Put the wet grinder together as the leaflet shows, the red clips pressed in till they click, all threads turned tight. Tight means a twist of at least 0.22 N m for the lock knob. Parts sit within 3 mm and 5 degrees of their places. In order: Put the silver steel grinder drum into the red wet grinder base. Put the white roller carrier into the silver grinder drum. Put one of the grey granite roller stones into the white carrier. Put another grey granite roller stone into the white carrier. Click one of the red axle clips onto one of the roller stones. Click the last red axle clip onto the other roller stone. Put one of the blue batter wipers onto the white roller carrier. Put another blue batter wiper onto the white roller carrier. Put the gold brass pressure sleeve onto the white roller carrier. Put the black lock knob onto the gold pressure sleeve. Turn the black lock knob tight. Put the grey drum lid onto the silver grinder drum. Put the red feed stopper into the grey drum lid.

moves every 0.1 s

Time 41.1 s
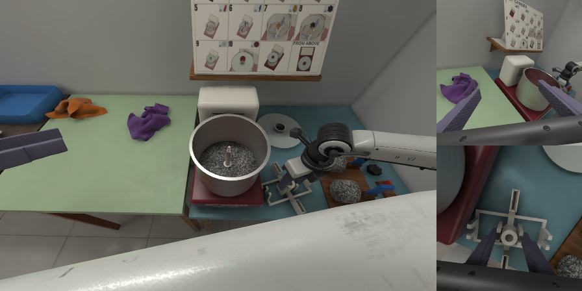C555 R564636304500600500596500529054e630549272 L420564301568534565573458446128e384581195

R505448505
R506439507
R506435507500501500500
R506434507
R506433507
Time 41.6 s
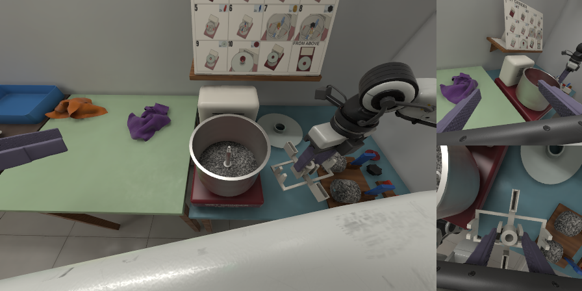C555 R567606307500600500596500528054e632539268 L420564301568534565573458446128e384581195

R504433508
R498435509499501500500e490493524
R483440510499503500500e480490540 Le500499499
R467448510500505500500e471482549 Le499500499
R450468510500507499500e464472549
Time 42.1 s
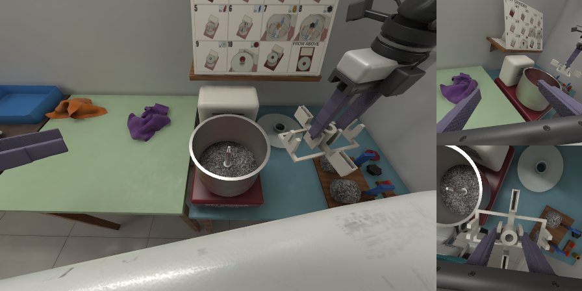C555 R561569312499600500597501524054e624533284 L420564301568534565573458446128e384581195

R439487509500509500500e461468543
R435500508500510500500e458468537
R434507507501510501500e452478535
R433511507501510501500e447489534
R435515507500509501500e447495529
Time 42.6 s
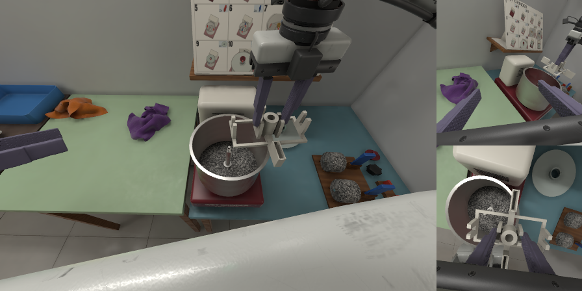C555 R527568316501600500600499506054e598519306 L420564301568534565573458446128e384581195

R447527506500507501500e457504521
R462538504501505501500e469516515
R478536502e485519509
R491526501e497512503
R497514500e500507501
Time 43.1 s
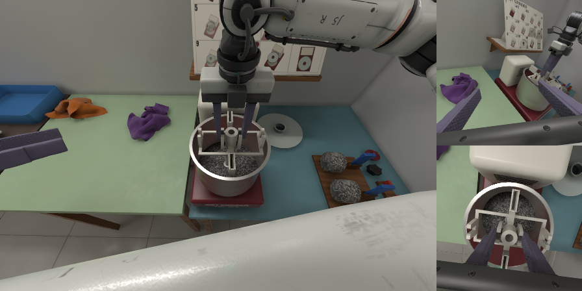C555 R509584318501600500600499499054e583524313 L420564301568534565573458446128e384581195

R499504500500500501500e501503500
hold
hold
R500504501
R500508501
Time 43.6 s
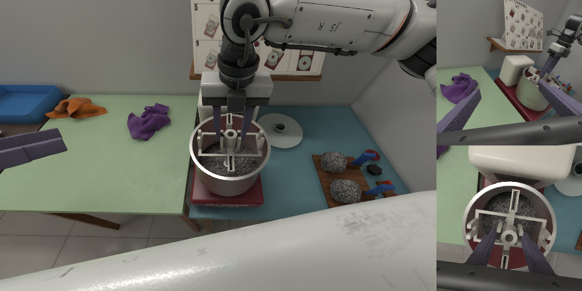C555 R509585318500600500600500499054e583525314 L420564301568534565573458446128e384581195

R500511501
R500512500
R500515500
R500518500
R500520500
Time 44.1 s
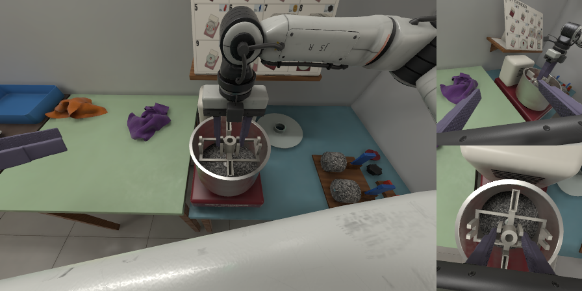C555 R509594318500600500600500499055e584529314 L420564301568534565573458446128e384581195

R500520500
R500519500
R500519500
R500520500
R500519500
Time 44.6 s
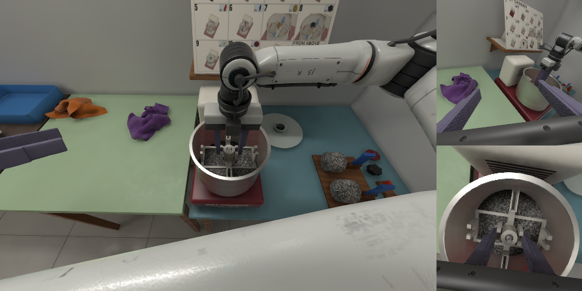C555 R509604318500600500600500499054e584535314 L420564301568534565573458446128e384581195

R500519500
R500518500
R500514500
R500510500
hold
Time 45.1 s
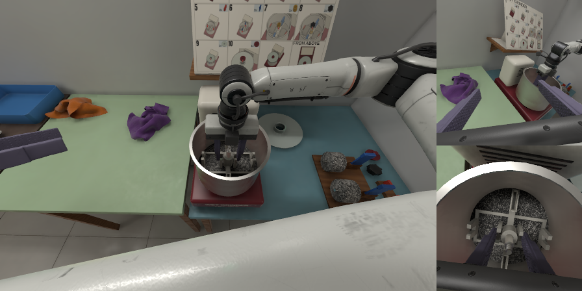C555 R509614318500600500600500499055e583539314 L420564301568534565573458446128e384581195

hold
hold
R500500500
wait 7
R500500500500500500513
hold
hold
hold
hold
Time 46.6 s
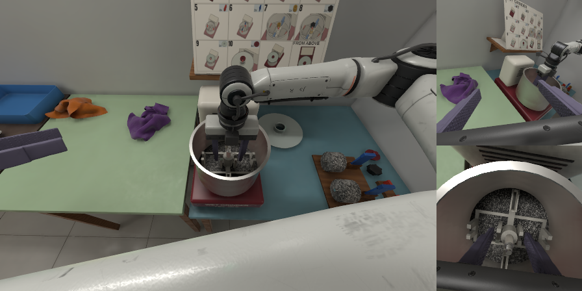C555 R509614318500600500600500499067e583539314 L420564301568534565573458446128e384581195

hold
R500498500
R500491500
R500480500500499500500
R500463500500495501500
R500449500500491501500
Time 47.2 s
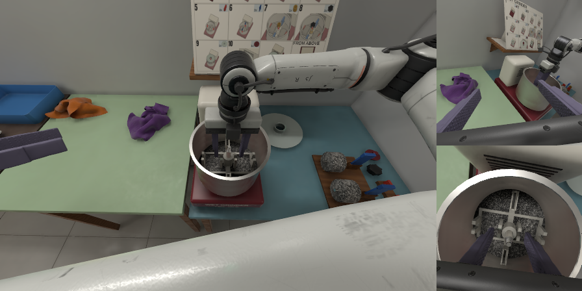C555 R509604318499600500600501502067e584535314 L420564301568534565573458446128e384581195

R501441499499489501500
R504439499499486501503
R516447498499483501500
R530462495499480501507
R545487493499478501500
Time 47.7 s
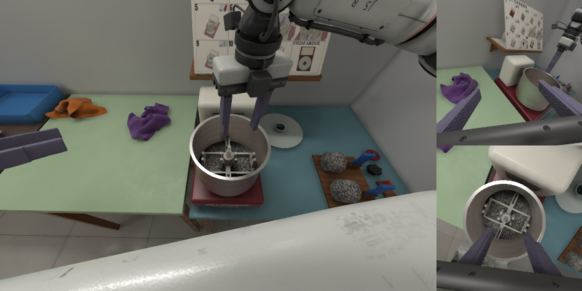C555 R516575317497600499595503531071e591523310 L420564301568534565573458446128e384581195

R555508492499478501507
R559521491498480501500
R559525491498481501504
R559526490498481500500e546513455
R559525491498481500504e542508450
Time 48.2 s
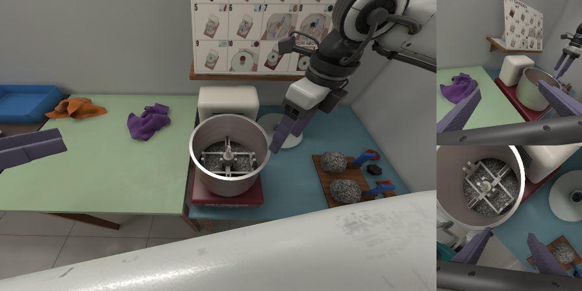C555 R547585312495600495576507564082e620532290 L420564301568534565573458446128e384581195

R559525491499481501500
R558526491499481501504
R559526490499481500500
R559525491499481500504
R559525491499480500500
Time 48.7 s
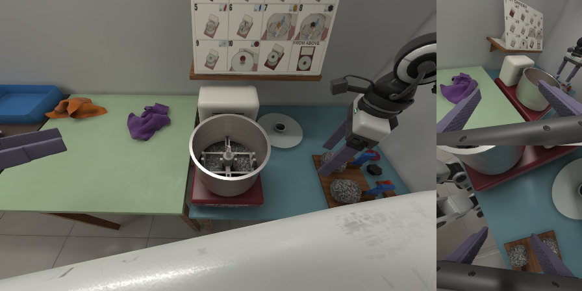C555 R580599307496600491548510587094e636534259 L420564301568534565573458446128e384581195

R559525491499480501504
R559525491499481501500
R556527491499481500500
R543532492499483500500e501499485
R528534493499487500500
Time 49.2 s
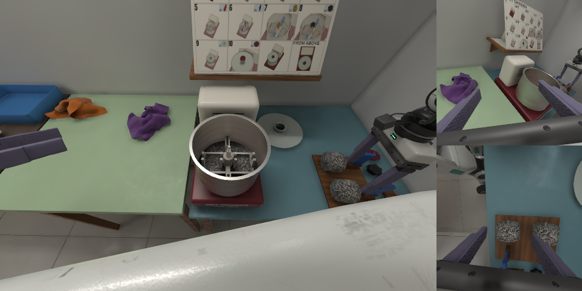C555 R610615302497599487515513598098e638531242 L420564301568534565573458446128e384581195

R514527496500491499500
R505519497500495499500
R500509499
hold
hold
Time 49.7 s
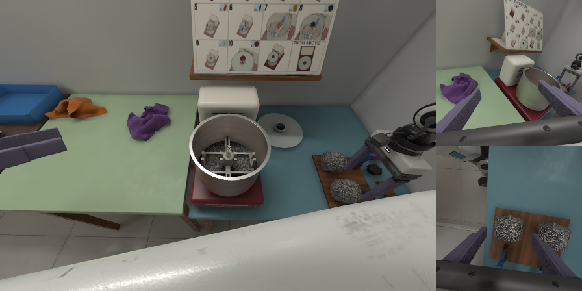C555 R613623300499599487507513599098e638531242 L420564301568534565573458446128e384581195

R499507499
R499514497
R499517496
R500518497
R500518498
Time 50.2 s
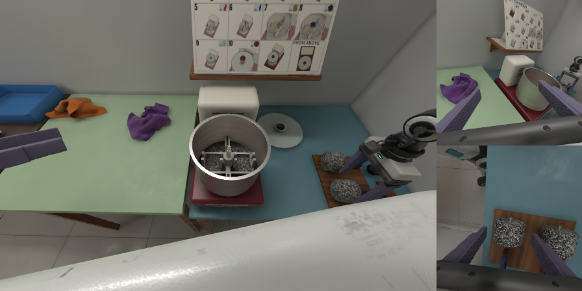C555 R613630299499599487507513599098e638532244 L420564301568534565573458446128e384581195

R500518497
R500517498
R500514498500500500460
R500508499500500500460
R500503500500500500460
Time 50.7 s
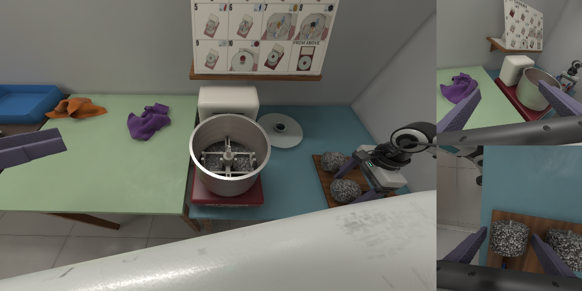C555 R613638298499599487507513599098e638533247 L420564301568534565573458446128e384581195

hold
R500499500500500500460
R500499500501500500460
R500498500500500500490
R500491500500500500490
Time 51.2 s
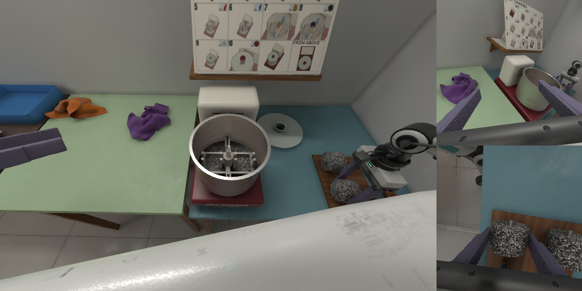C555 R613639298499599487507513599079e638532247 L420564301568534565573458446128e384581195

R498482501500500500490
R493472501
R485464503
R471461506501499500500
R458461508
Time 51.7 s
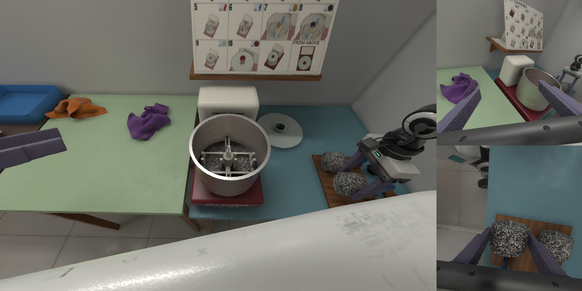C555 R606624299499599487506513599079e638531244 L420564301568534565573458446128e384581195

R451461509501500500500
R450461510501500500500
R450461509501499501500
R451461509501499501500
R451462509e488502545
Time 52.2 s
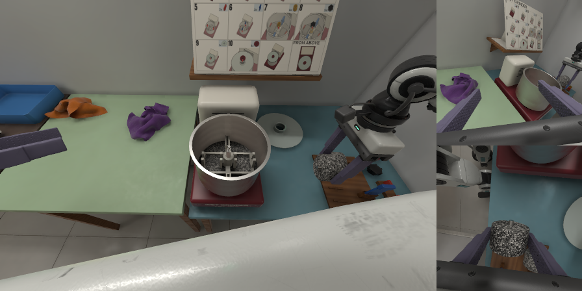C555 R582605303499599489505511599079e635535261 L420564301568534565573458446128e384581195

R450462510501500501500e482496549 Le501498499
R450461510502499500500e477494550
R451461509502499500500e471490550
R451461509e468486547
R451461509501500501500e463483544
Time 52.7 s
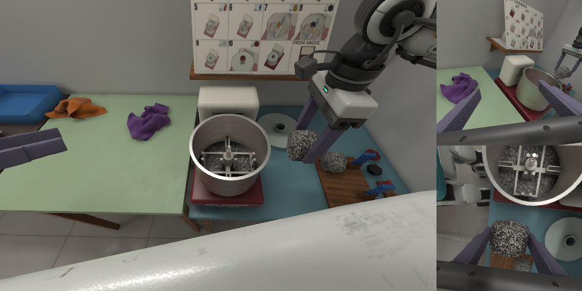C555 R552582309500600492504508600079e621530288 L420564301568534565573458446128e384581195

R450462509e458481541
R449465510502499501500e456473534
R448480513505498500500e457475528
R451500516507498500500e459485523
R468527512505498501500e477504514
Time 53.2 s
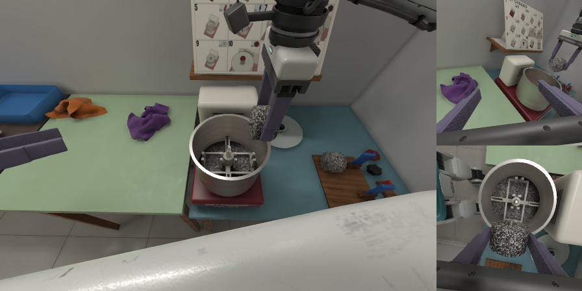C555 R524570316500600498502502600079e597519307 L420564301568534565573458446128e384581195

R488548507e495520506
R501556502e506527501
R505552500e507526499
R504538500e507517498
R502522500
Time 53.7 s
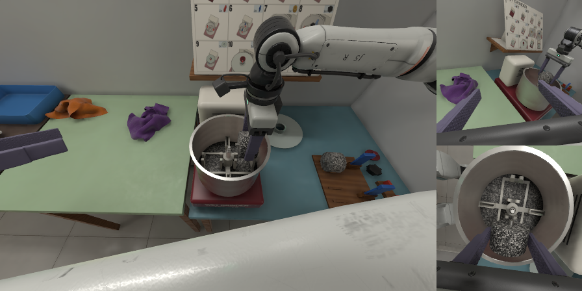C555 R522597318499600500501500600079e597531308 L420564301568534565573458446128e384581195

R501509499
R501501499
hold
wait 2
R500498500
R500500500
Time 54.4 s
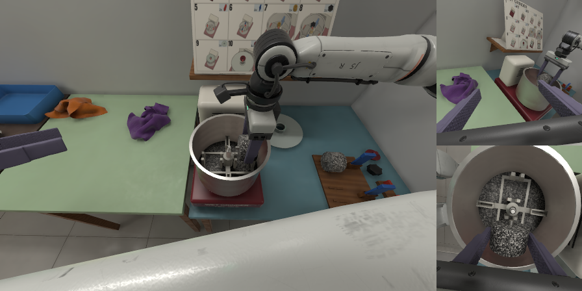C555 R522599318499600500501500600079e597532308 L420564301568534565573458446128e384581195

R500504500501500500500
R500508500
R500510500
R500512500
R500513499
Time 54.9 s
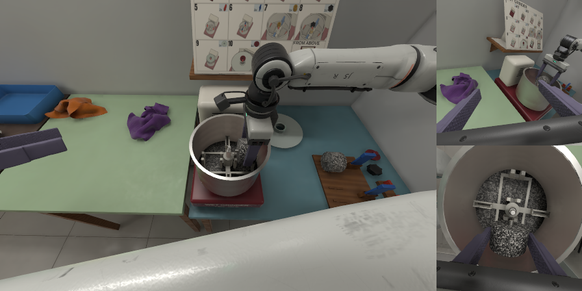C555 R522605318499600501501499600079e597535308 L420564301568534565573458446128e384581195

R500513499
R500512500
R500512500
R500512500
R500510500
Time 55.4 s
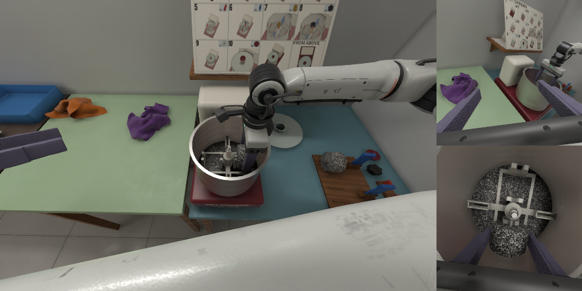C555 R522613318499600501501499600079e597539308 L420564301568534565573458446128e384581195

R500508500
R500505500
hold
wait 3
R500500500500500500511
hold
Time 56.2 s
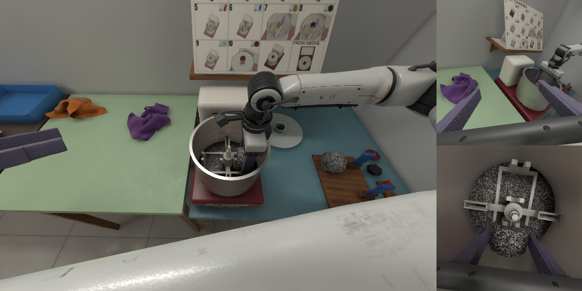C555 R522616318499600501501499600079e597540308 L420564301568534565573458446128e384581195

hold
hold
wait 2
R500500500500500500500
hold
hold
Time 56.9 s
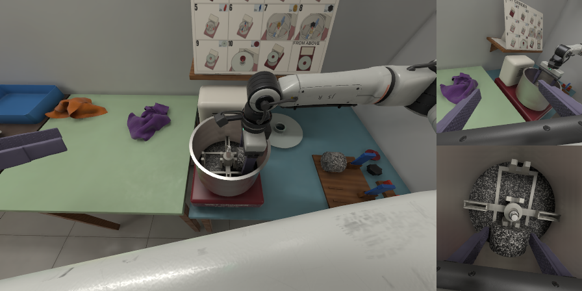C555 R522616318500600501501499600090e597540308 L420564301568534565573458446128e384581195

hold
R500495499
R500485499
R500473500
R500463501
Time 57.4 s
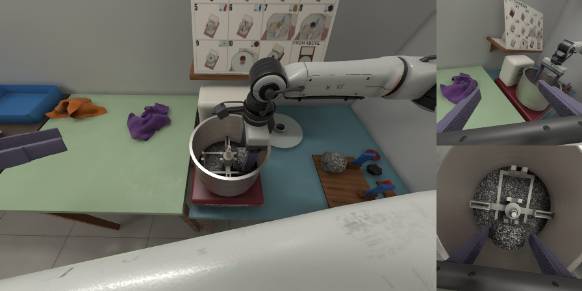C555 R522610318499600501501499600090e597537308 L420564301568534565573458446128e384581195

R500454500
R500445500502500500500e499470499
R500439501503501500500
R500436501503501499500
R508445501503500499500
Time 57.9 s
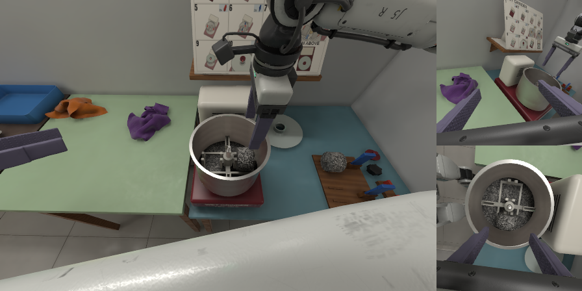C555 R523576318499600506502494600090e597522307 L420564301568534565573458446128e384581195

R520461501504500500500
R536485502504501500503
R548512502504501499500
R554530502504501499500
R556535502504501499500
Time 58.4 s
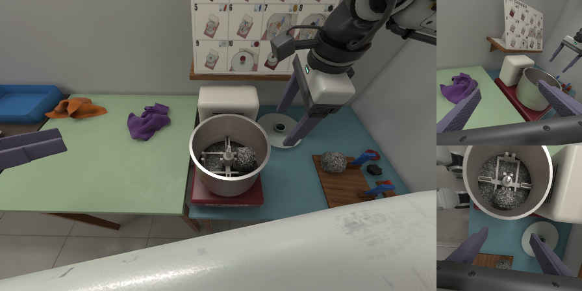C555 R543575319500599513503487599093e615524294 L420564301568534565573458446128e384581195

R556534502504501499500
R555534502504501499500
R555534502504501500503
R556534502505501500500
R556534502505501499500
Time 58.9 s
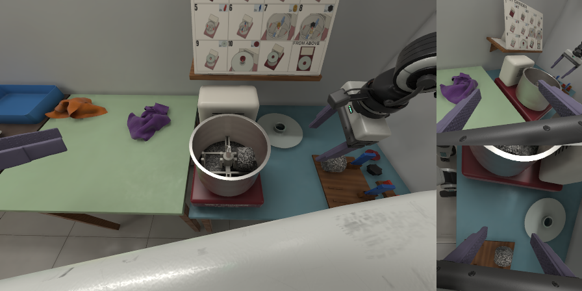C555 R577597320500598522505478597096e635534262 L420564301568534565573458446128e384581195

R556534502504501499500
R556533503504501499500e506501450 Le500500499
R556533503505501499500e504501456
R553533503505501499504e501499466
R550532502504501499500e500497475
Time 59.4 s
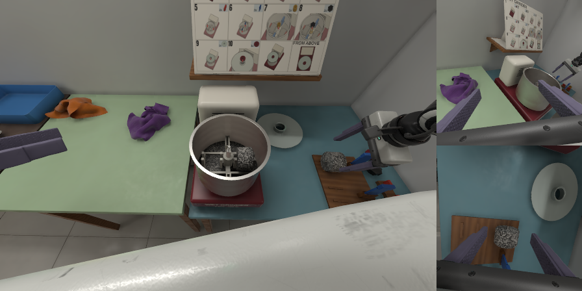C555 R607615322502595530506470595097e638534237 L420564301568534565573458446128e384581195

R538527503503500500500
R520521504502500500500
R506513503
R501505502
hold
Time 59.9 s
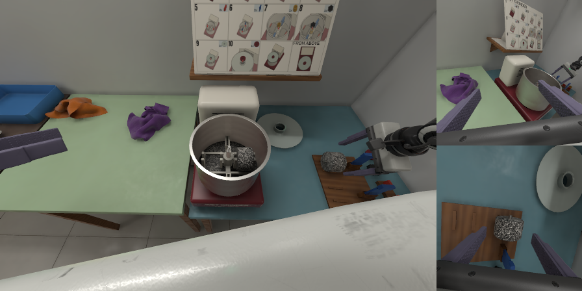C555 R615623323502595532506468595100e638533235 L420564301568534565573458446128e384581195

hold
R499507502
R499515504
R500518505
R501518506
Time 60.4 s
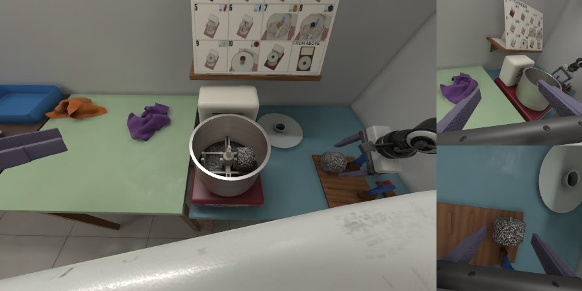C555 R615629324502595532506468595100e638533239 L420564301568534565573458446128e384581195

R501518506
R500517506
R500516506
R500514505500501500460
R500508503501501499460
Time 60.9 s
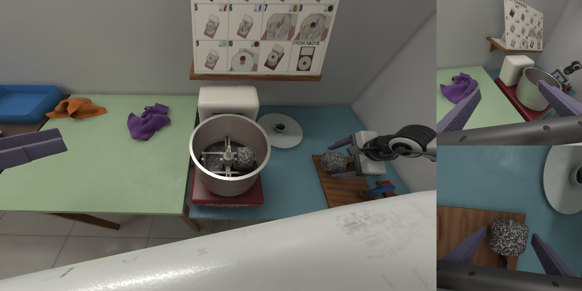C555 R615638328502595532507468594100e638535246 L420564301568534565573458446128e384581195

R500502501501500500460
hold
R500500500500500500460
R500500500500500500490
R500499500500500500490
R500492500500500500490
